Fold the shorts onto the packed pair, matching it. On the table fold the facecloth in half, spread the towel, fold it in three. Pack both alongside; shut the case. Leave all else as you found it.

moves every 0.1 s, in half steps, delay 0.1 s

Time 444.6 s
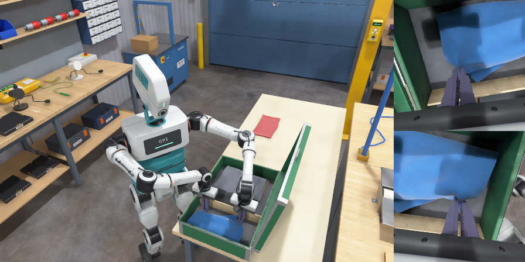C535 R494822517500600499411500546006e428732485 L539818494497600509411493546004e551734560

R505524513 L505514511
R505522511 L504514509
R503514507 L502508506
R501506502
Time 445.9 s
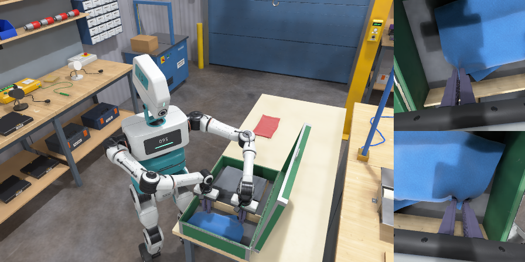C535 R495828519500600500411500546014e431737488 L540821496497600510411493545004e552735562

R505500513500500500497
R507500512
R505500507500500500509
hold
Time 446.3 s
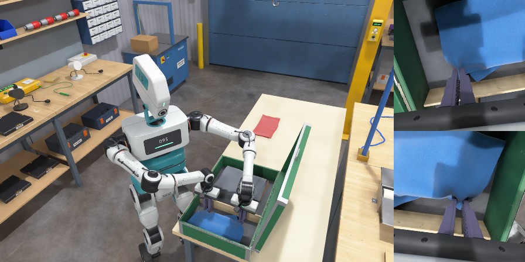C535 R496828522500600500411500546014e432737490 L540821496497600510411493545004e552735562

hold
hold
hold
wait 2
R494498502500500500512
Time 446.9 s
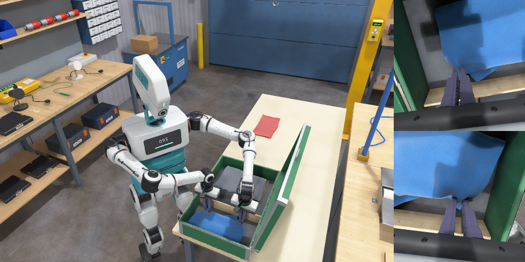C535 R496828522500600500411500546013e432737490 L540821496497600510411493545004e552735562

R490496506502500499526
R486494508
R489490509500500500500
R496482512
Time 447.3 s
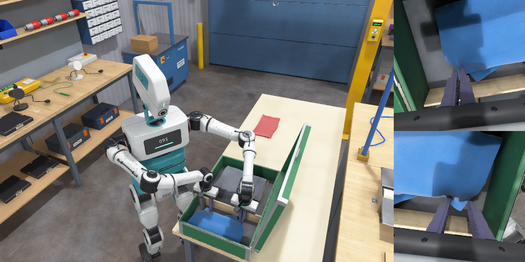C535 R494827523500600501411500546039e431736489 L540821496497600510411493545004e552735562

R504478516
R505486511
hold
R500498500
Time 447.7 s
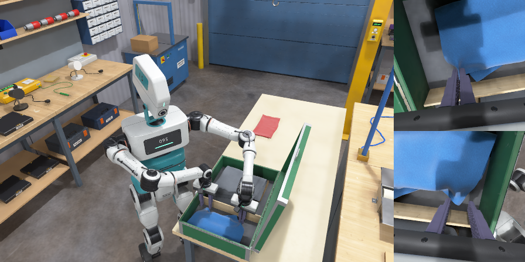C535 R494823526500600501411500546039e432734489 L540821496497600510411493545004e552735562

hold
R500500500
hold
R504506500
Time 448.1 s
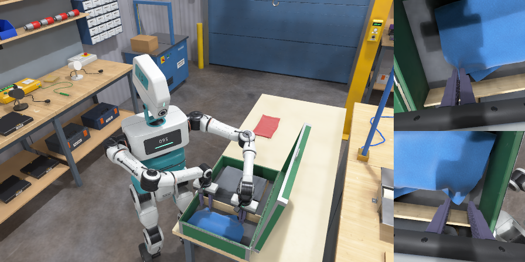C535 R494823526500600501411500546039e432734489 L540821496497600510411493545004e552735562

R512516502498500501500
R514524503
R508528503
R500522500
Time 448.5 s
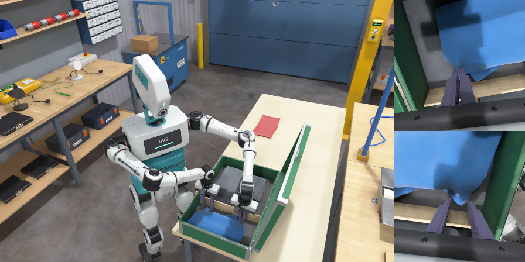C535 R497827526499600500411500546039e434736491 L540821496497600510411493545004e552735562

R500510500 L500500500
hold
hold
hold
R500502500
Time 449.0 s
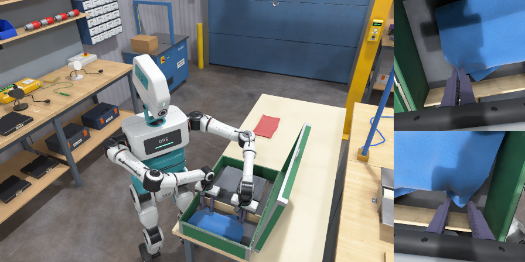C535 R497829526500600500411500546039e434738492 L540821496497600510411493545004e552735562

R500504500
R500506500
R500506500
hold
hold
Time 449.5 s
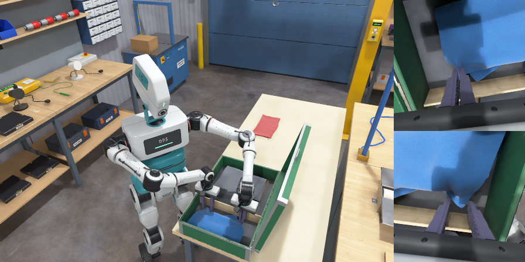C535 R497829526500600499411500546039e434738492 L540821496497600509411493545004e552735562

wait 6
R500506500501500502492
hold
R500504500
hold
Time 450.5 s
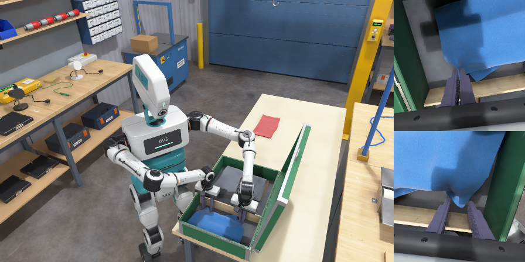C535 R497829526499600499411500546039e434738492 L540821496497600509411493545004e552735562

hold
R498506501502500499503
R500506500502500499497
hold
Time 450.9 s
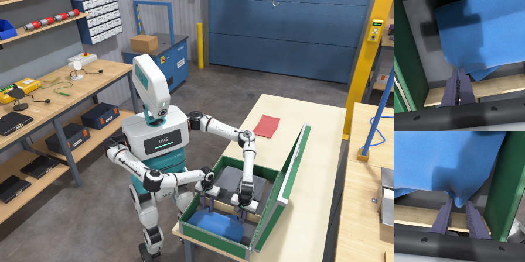C535 R497829526500600500411500546031e434738492 L540821496497600509411493545004e552735562

hold
hold
hold
hold
R498506501501500502494
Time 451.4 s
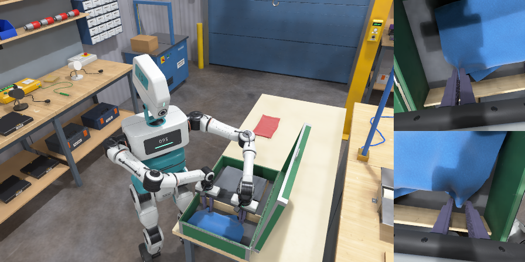C535 R497829526500600500411500546028e434738492 L540821496497600510411493545004e552735562

hold
R498506501
hold
R498506501501500502496
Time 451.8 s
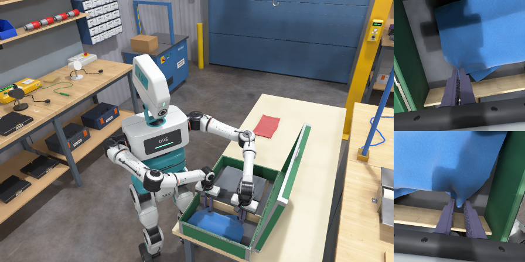C535 R497829526500600500411500546023e434738492 L540821496497600510411493545004e552735562

hold
hold
hold
R498506501500500500494
hold
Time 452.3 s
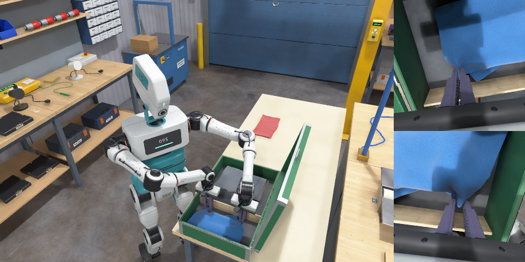C535 R497829526500600499411500546019e435738492 L540821496497600510411493545004e552735562

R498506501
hold
R498506501503500501496
hold
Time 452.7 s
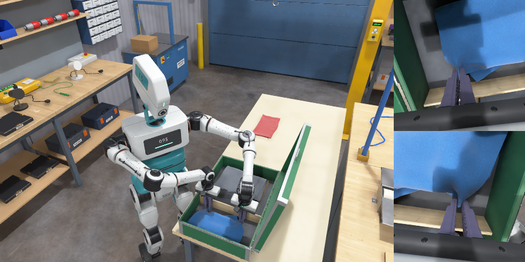C535 R497829526500600499411501546008e435738492 L540821496497600510411493545004e552735562

hold
hold
R498506501501502502495
R500506500
hold
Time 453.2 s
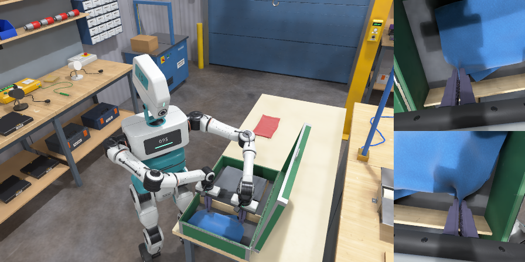C535 R497829526500600499411500546004e435738492 L540821496497600510411493545004e552735562

hold
hold
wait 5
R498490494500498496500 L502494499
R495474489501498493500 L502488499498500501500
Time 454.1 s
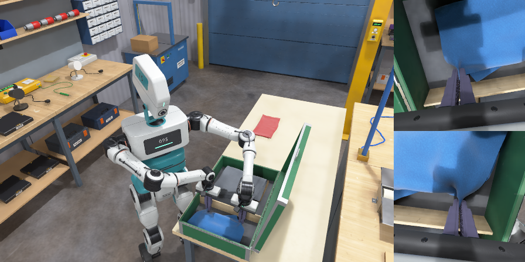C535 R497829526500600499411500546004e435738493 L540821496497600510411493545004e552735562

R493466488503500492500 L502484499
R493464488503500492500 L502484499498500501500
R495462487503500492500 L502484499
R495462487501500493500 L501484497499500503500
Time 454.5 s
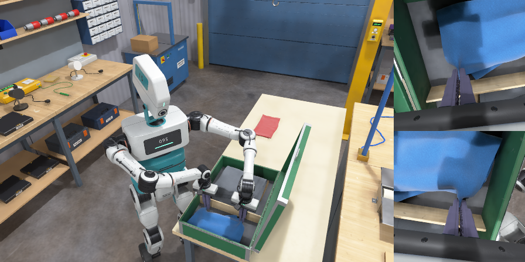C535 R496822523506600501411505546004e430734487 L540817496497600508411493546004e553734563

R490462487 L499476492
R489460483498498501500 L497466486498500501500
R487460479 L493462483498500501500
R487460479496500502500 L493462483496500502500
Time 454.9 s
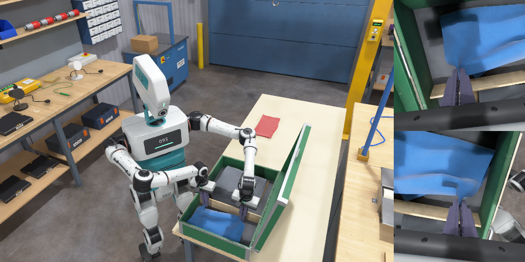C535 R494813520508600501411507545004e425729483 L540811494496600507411493546004e553732563

R486460482 L495462483
R488460481496500502500 L495460483498500501500
R487460479 L494460481498500501500
R486460482499502503500 L495462483498500501500
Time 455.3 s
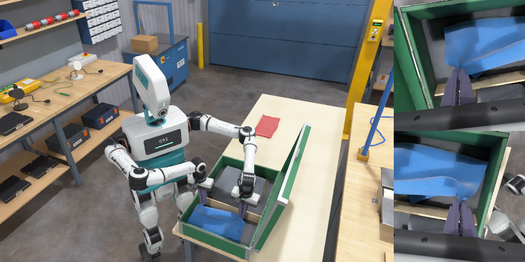C535 R491804515508600499411508545004e422723480 L538803490495600505411493546004e552729561

R486460482497502503500 L495462483496500502500e494476492
R486460482 L495462483
R489460485496500502500 L498460484496500502500
R492460486495500504500 L497460486494500502500
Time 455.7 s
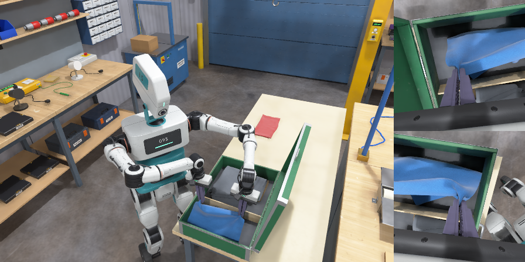C535 R488795511507600497411507545004e418718479 L537794486494600503412493546004e551724559

R493458488493500505500 L497458488494498502500
R494458490495502504500 L497458488494498502500
R494458490494502502500 L497460486494500502500
R493460488494502502500 L497458486494500502500
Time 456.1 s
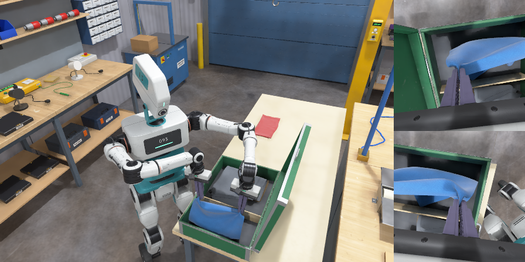C535 R487786508504600493411507545004e418712479 L536785484491600499411493546004e550721559

R493460488495500504500 L497458488494498502500
R495458487495500504500 L499458487494498502500
R495458487493502505500 L499458487494500502500
R494458490493502505500 L497458486494500502500
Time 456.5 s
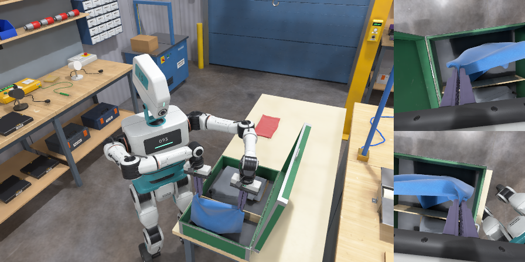C535 R486777506502599489411507545004e417707480 L535776481489599495411492546004e550718558

R494458490494500502500 L497458486494500502500
R494462490494500502500 L497462488494500502500
R495478493 L500476494
R499492498 L503492497497498499500
